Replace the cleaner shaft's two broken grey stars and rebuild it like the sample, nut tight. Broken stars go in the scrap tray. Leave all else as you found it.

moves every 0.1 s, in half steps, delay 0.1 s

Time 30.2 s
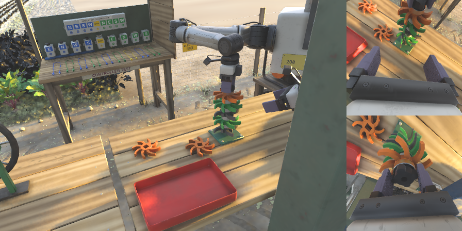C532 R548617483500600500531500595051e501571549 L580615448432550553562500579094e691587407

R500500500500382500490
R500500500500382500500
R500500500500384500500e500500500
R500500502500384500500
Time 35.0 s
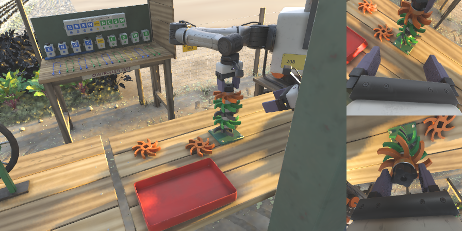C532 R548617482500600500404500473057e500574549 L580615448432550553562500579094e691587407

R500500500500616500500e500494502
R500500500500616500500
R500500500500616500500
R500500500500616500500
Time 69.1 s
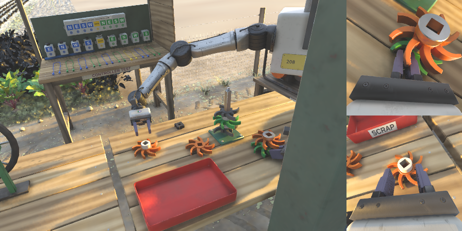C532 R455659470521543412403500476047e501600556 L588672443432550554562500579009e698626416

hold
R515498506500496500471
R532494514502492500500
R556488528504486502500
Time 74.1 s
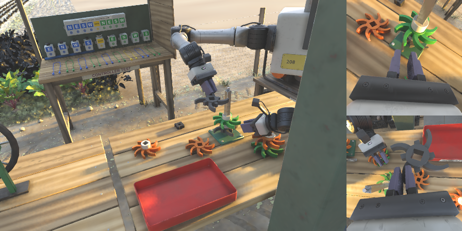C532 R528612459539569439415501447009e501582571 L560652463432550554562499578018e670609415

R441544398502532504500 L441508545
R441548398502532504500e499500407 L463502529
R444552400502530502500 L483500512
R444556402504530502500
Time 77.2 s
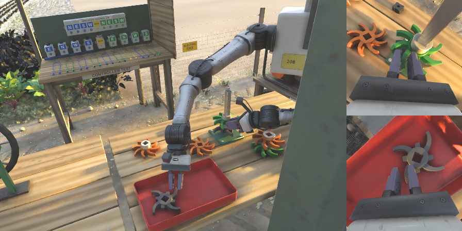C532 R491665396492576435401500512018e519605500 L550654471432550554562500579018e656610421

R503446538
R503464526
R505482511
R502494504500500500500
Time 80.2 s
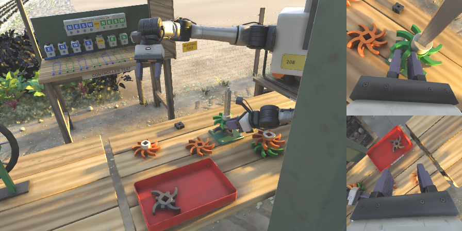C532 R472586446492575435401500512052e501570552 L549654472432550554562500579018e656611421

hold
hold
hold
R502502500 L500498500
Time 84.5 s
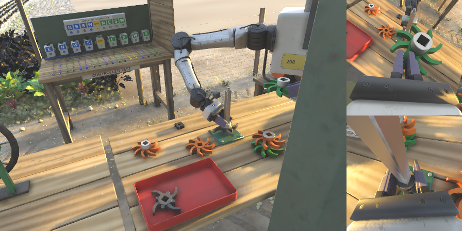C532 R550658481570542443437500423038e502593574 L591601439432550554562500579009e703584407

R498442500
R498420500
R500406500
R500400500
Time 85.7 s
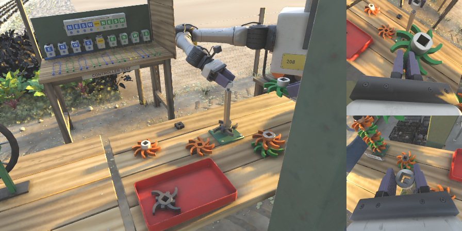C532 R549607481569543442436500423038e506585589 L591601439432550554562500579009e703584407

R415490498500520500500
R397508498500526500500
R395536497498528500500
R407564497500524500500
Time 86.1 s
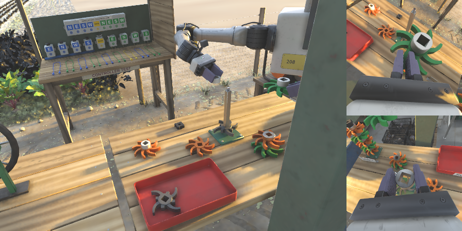C532 R533603481561542433426500432038e508585593 L591601439432550554562500579009e703584407

R431590496500518500500
R447606498500514502500
R458612499500512502500
R460612499500512500500
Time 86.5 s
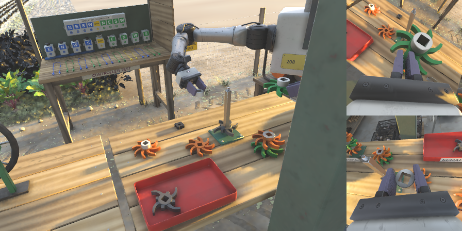C532 R517620480551542425418500443038e509586594 L591601439432550554562500579009e703584407

R460612499500510500500
R463610496500510500500
R476602487502508502500e480512448
R493590477502506502500e479512440
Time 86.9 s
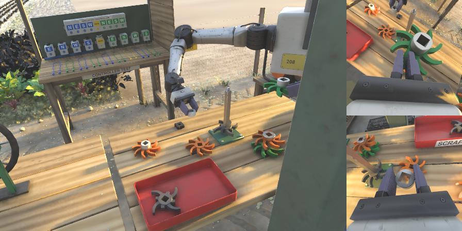C532 R509644480546542422414500450038e506588587 L591601439432550554562500579009e703584407

R505564473e483508446
R507538477e492510467
R505516487e496506482
R502506498
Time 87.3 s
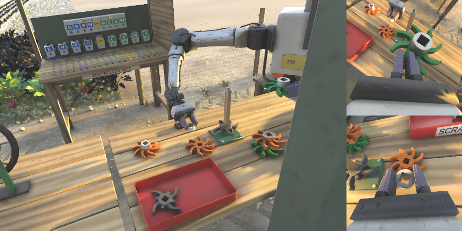C532 R509658475544542421412500452038e503590577 L591601439432550554562500579009e703584407

hold
hold
R505502489500496500500
R509504475500494500500
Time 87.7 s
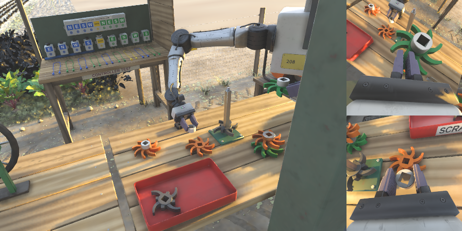C532 R509658475544543421412500452038e502591575 L591601439432550554562500579009e703584407

R521510453500492500500
R529516440500492500500
R535520437
R534522448500498500500
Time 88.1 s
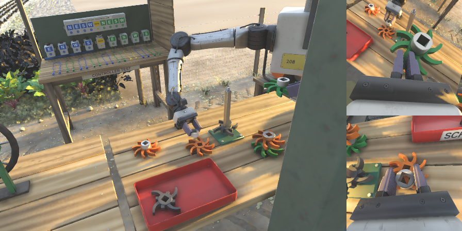C532 R513660466548543423415500447038e501593567 L591601439432550554562500579009e703584407

R520522469
R508522487e499510478
R500514498e499502488
R500506500
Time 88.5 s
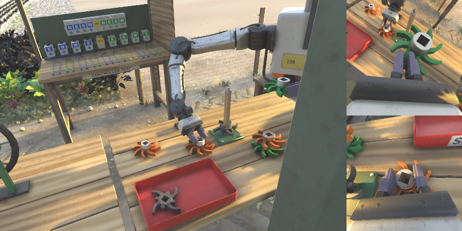C532 R518665459548543424416500447038e500596559 L591601439432550554562500579009e703584407

hold
hold
R500500500500500500510
R500500500500500500509
hold
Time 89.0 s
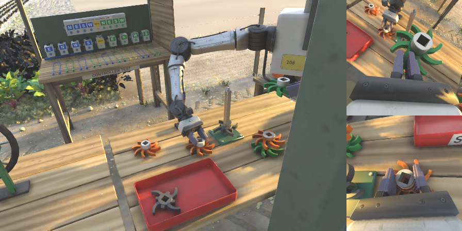C532 R518666459548543424416500447038e500596558 L591601439432550554562500579009e703584407

hold
hold
hold
R498498502
R493494509
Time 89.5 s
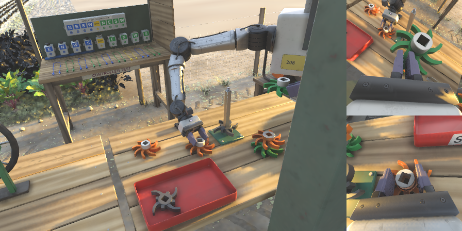C532 R518666459548543424416500447047e500596558 L591601439432550554562500579009e703584407

R486486520
R478476535
R471468546
R473474544
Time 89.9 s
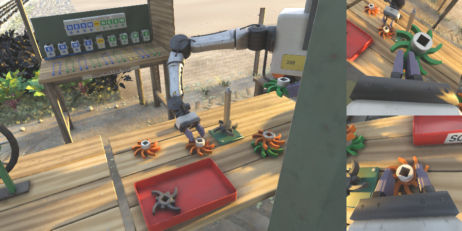C532 R514662464548543424415500447047e500594563 L591601439432550554562500579009e703584407

R482482530
R492490513
hold
hold
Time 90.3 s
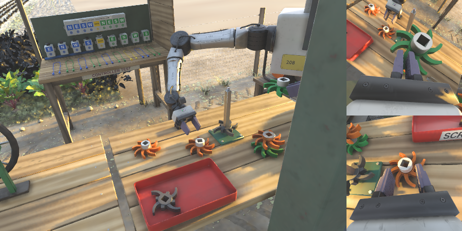C532 R511659469548543424415500447047e501591570 L591601439432550554562500579009e703584407

hold
R507502511502496502471
R515504526504492503500
R529508553509486505500
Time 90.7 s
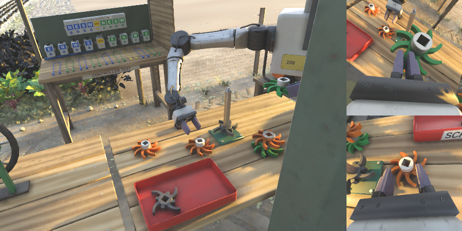C532 R513659472550544426417500444046e501591572 L591601439432550554562500579009e703584407

R542510578511480509500
R554514596516474512500
R557514602516472514500
R558514600516472514500
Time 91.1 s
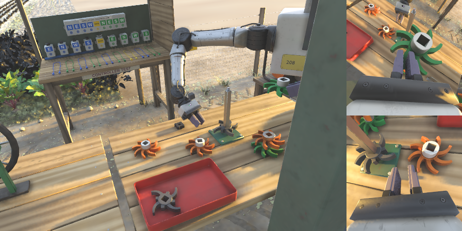C532 R521661487556554437426500433018e504590581 L591601439432550554562500579009e703584407

R557514588514474512500e523494556
R561510551509480509500
R562508511507488507500
R565508474
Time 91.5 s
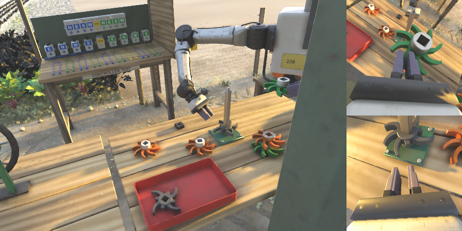C532 R533664502560563451437500422018e508589592 L591601439432550554562500579009e703584407

R565504458
R552502462
R533500474
R515500488
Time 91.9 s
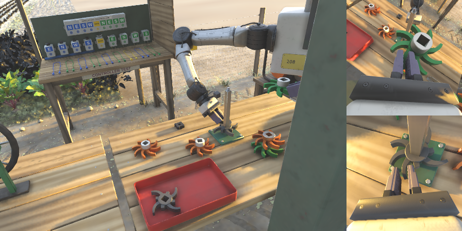C532 R546665494560565453438500421018e504589583 L591601439432550554562500579009e703584407

hold
hold
R500500500
R500500500500500500482
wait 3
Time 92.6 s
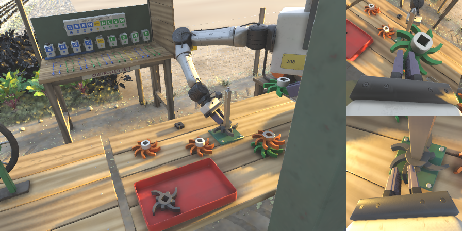C532 R547665494560564453438500421018e504589582 L591601439432550554562500579009e703584407

hold
hold
R500498500
R500486500
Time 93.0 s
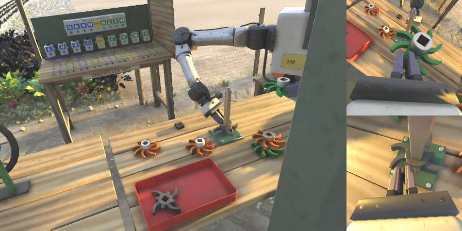C532 R546665494560564453438500422009e504589582 L591601439432550554562500579009e703584407

R500466500
R500438500
R500416500
R500402500
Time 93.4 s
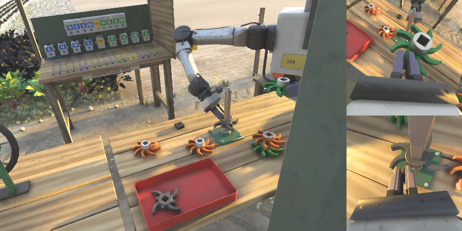C532 R546656494560565453438500422009e505589586 L591601439432550554562500579009e703584407

R500398498
R500398498
R500398500
R500398500
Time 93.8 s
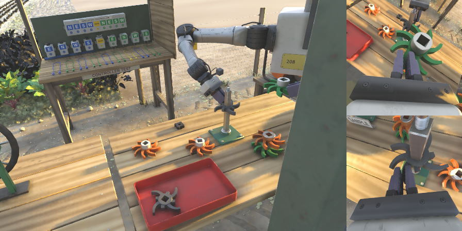C532 R546635494560565453438500422009e509587594 L591601439432550554562500579009e703584407

R502398500
R500398498
R500402496
R496422482500502500500
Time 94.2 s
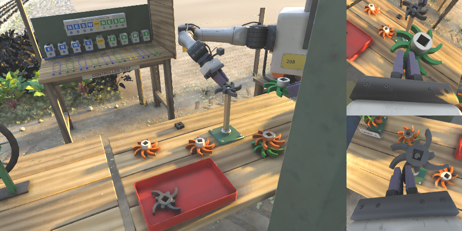C532 R546613494560565453438500422009e510586597 L591601439432550554562500579009e703584407

R489446463500506500500
R480472432500512502500
R471492407502516504500
R467510391504518503500
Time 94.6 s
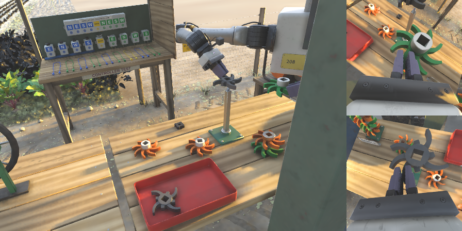C532 R543603484556566450434500425009e507583590 L591601439432550554562500579009e703584407

R464524385504520503500
R464542389503520506500e481484406
R467558397503520506500e487488407
R468570403503520506500e491496410
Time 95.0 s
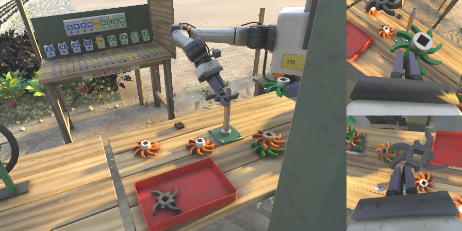C532 R536611458546569445423501436009e500579564 L591601439432550554562500579009e703584407

R471578407502518504500e495504410
R471580409502516504500
R469580409504516503500
R469580409504518503500
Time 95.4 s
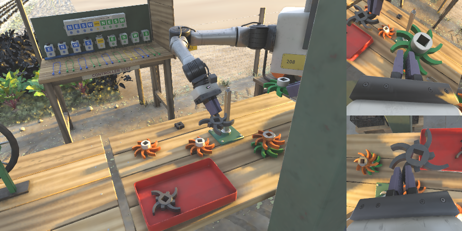C532 R530627439538572442416501445009e500581546 L591601439432550554562500579009e703584407

R469582409504518503500
R469582411502518504500
R471584413502516504500
R475592424502514504500e526540418
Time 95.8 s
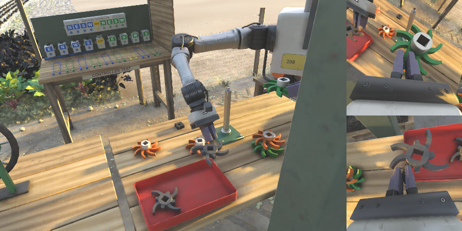C532 R524641423531574440411501455009e502585531 L591601439432550554562500579009e703584407

R481600442502512504500e528544428
R486598469e523548453
R493588491
R496566502
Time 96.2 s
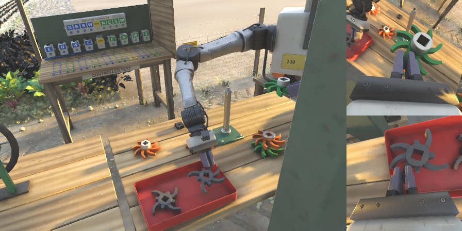C532 R521662412526575440408500461009e508596516 L591600439432550554562500579009e703583407

R498540502
R498516500500500500500
hold
hold
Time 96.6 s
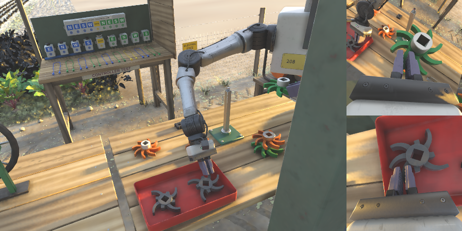C532 R521667412526575440408500461009e509600515 L591601439432550554562500579009e703584407

hold
R500500500500500500510
R500500500500500500509
hold
hold
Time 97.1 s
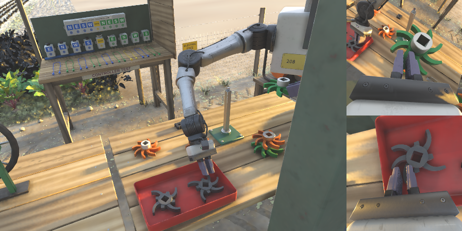C532 R521667413526575440408500461018e509600515 L591601439432550554562500579009e703584407

R498494504
R495482511
R488462522
R482442536
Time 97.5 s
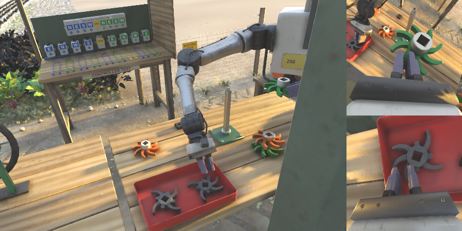C532 R520665414526575440408500461018e508599516 L591601439432550554562500579009e703584407

R478440549498494498500
R473458558496482498500
R468484570491470495500
R460502585489456491500
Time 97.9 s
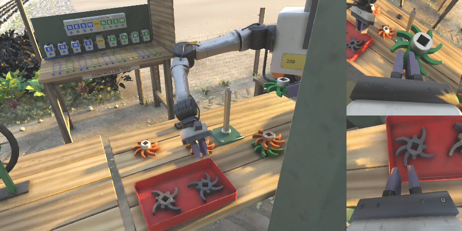C532 R515655425531574440412500453018e504594528 L591601439432550554562500579009e703584407

R453510598486448488500
R450510605484444486500
R448512607484442486500
R448512607486440484500
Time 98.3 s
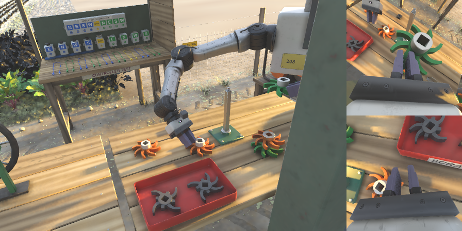C532 R506656445558564450434501425018e502602542 L591601439432550554562500579009e703584407

R452512603490444483500
R455512598492448485500
R471518580494456487500
R493528557499466490500
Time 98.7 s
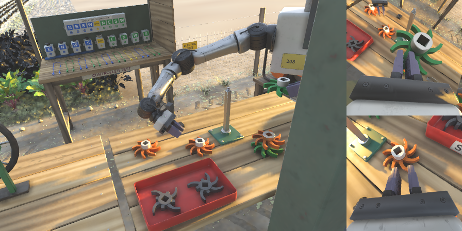C532 R495659468581552474470499405018e503608542 L591601439432550554562500579009e703584407

R514532531501478494500e504512483
R523532509
R520522500500496500500
R510510499
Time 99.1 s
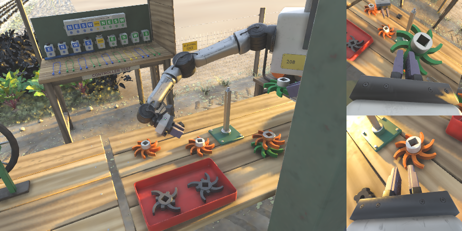C532 R498665472585550482480500402018e504609541 L591601439432550554562500579009e703584407

hold
R500500498
hold
hold
R510506499
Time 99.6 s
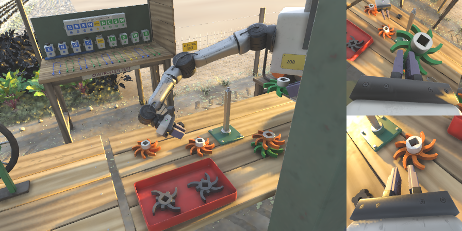C532 R499665472585550483480500402018e504610541 L591601439432550554562500579009e703584407

R522514497
R537526493
R547530490
R543524491
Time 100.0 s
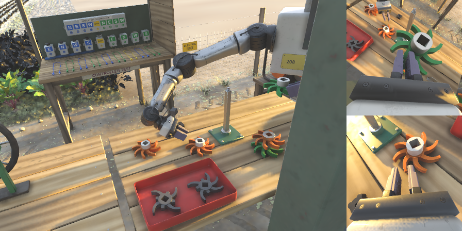C532 R503668471585550483480500402018e504611542 L591601439432550554562500579009e703584407

R532514494
R514506498
R504502500
hold
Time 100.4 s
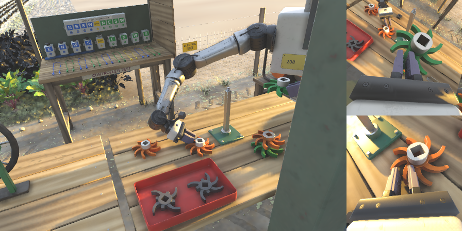C532 R510672470585550483480500402018e504612543 L591601439432550554562500579009e703584407

hold
R500500500500500500482
hold
R500500500
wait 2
